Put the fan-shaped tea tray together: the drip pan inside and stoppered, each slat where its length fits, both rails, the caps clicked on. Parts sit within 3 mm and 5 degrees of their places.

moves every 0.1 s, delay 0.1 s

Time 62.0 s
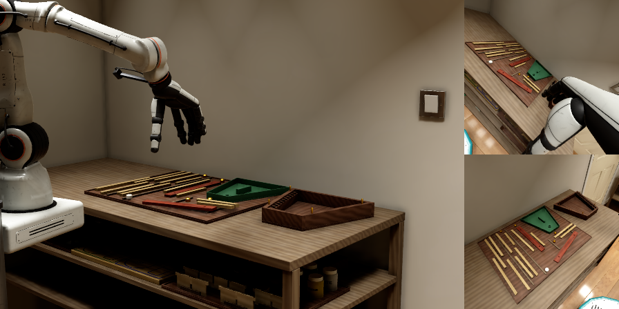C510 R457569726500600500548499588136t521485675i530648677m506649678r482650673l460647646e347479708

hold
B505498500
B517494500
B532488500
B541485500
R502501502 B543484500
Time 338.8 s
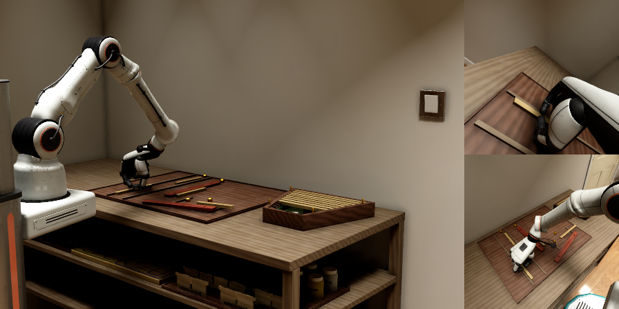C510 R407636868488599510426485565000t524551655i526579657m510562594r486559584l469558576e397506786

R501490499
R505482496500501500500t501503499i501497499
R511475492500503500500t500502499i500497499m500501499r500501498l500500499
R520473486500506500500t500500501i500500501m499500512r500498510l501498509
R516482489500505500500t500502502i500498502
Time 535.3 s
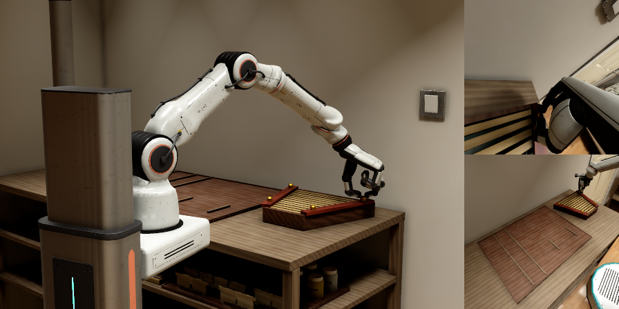C510 R608624774499600500600501507002t524549654i526581657m509565589r486561579l469559572e504516706

R499499500
hold
hold
R499501500t502512495i501488494m500499502r500499502l501500502
R499503499t503519491i503482490
R499505499t504521490i504480489m500499501r500500501
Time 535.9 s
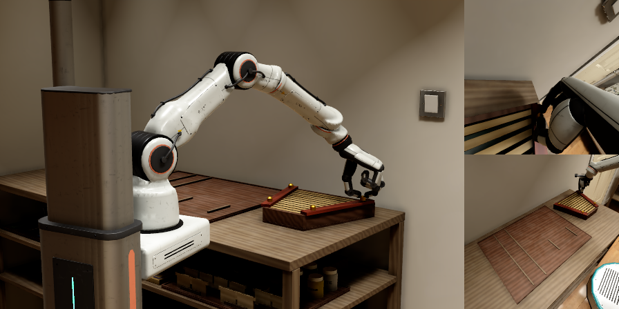C510 R608624774499600500600501507002t524549654i526581657m509564589r486561580l469559572e504517706

R499507499m500500499r500501499l500500499
R498509500
R498511499r499501498
R498513499
R498515499
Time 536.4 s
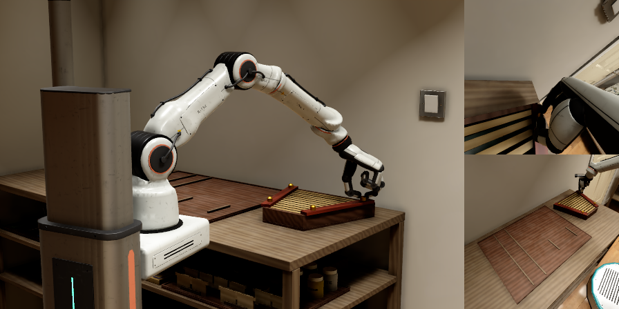C510 R608624774500600501600500507002t524549654i526581657m509564590r486561580l469559572e504517706

R498517499
R498519499
R498521499
R498523499
R501501501500500500500
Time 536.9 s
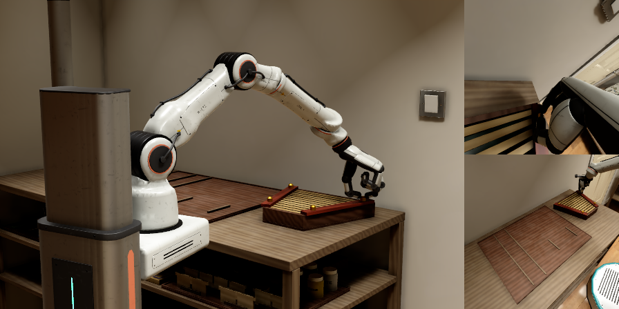C510 R608624774501600502600499507002t524548653i526580656m509564590r485561580l469559572e504517706

hold
hold
R500502501
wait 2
Rt503521491
Rt502510496i502491495
R500501501t500499500i500499500
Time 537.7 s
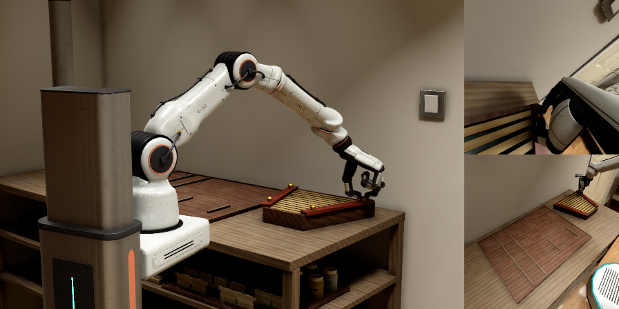C510 R608624774500600502600499507002t523548654i526579657m509564589r485561580l469559572e504516706

Ri500501500
R500500501t500498500i500502500
R499499500t500498500i499503500
R499497499t500496500i499504500
R499493499t501492500i499511500m500499506r500500504l500499502
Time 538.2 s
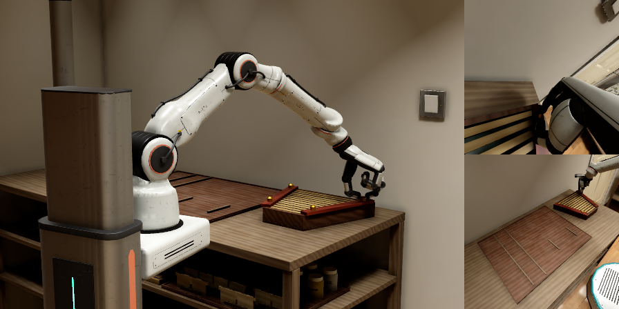C510 R609624775500600502600499507006t523545654i526582657m509564589r485561580l469559572e504517706

R499489499t500487502i498515500m500499508r500500506l501497508
R497480497t496485508i497517503m500500508r500498505l501498505
R492472494t496486515i497517513m500500508r500497509l502497505
R484467489t499488518i498515520m500499507l501498504
R476467484499500501500t502492513m500499506r500498505
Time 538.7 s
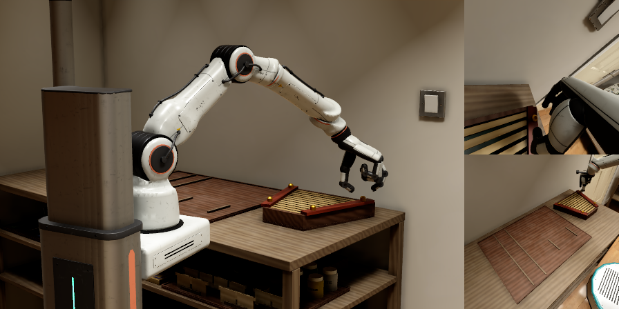C510 R606615773501600502600499507038t520525667i522607667m509562601r486558589l470555580e501512704

R471467480t502497507i500503507r500500503l501500502
R470467478498500501500r500499502l501501502
R474468481t502500500
R480471486l500501502
R488478492t499499500
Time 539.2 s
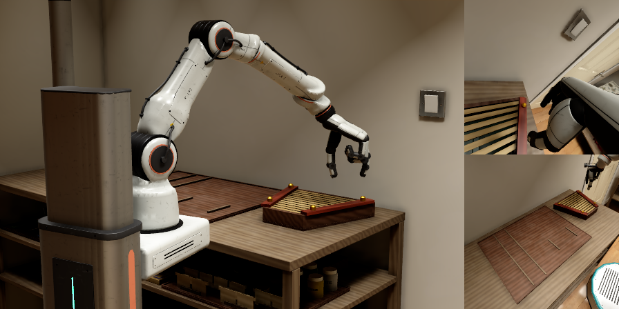C510 R592597763501600501600499507045t523520677i521613678m509562605r486557594l470555584e488496693

R495486496
R499494499t498500500
hold
hold
R499499499
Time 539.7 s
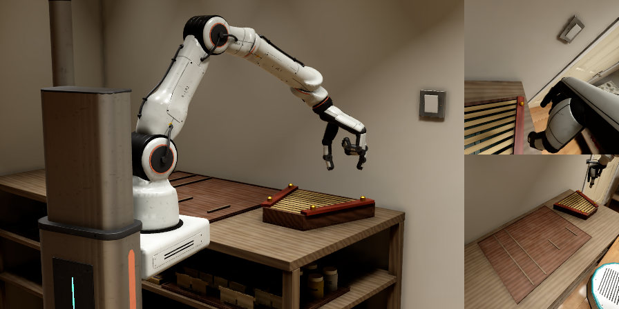C510 R590592762500600500600500507046t521520677i521613678m509562605r486557594l469556585e485493691

hold
hold
hold
hold
hold
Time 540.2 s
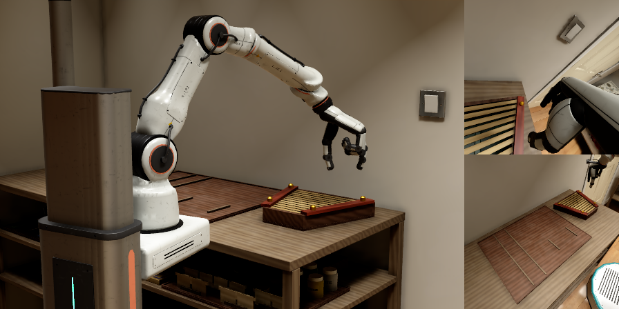C510 R590592762500600500600500507046t521520677i521613678m509562605r486557594l469556585e485493691

hold
hold
hold
hold
hold
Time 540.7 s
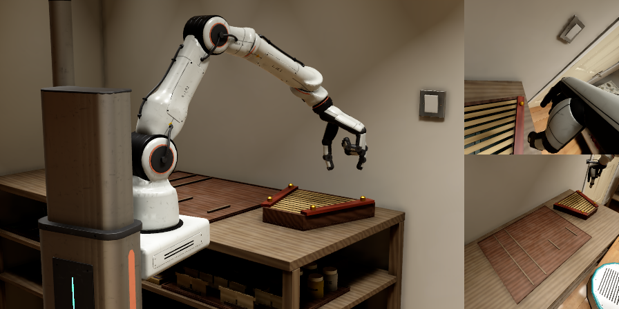C510 R590592762500600500600500507046t521520677i521613678m509562605r486557594l469556585e485493691

done
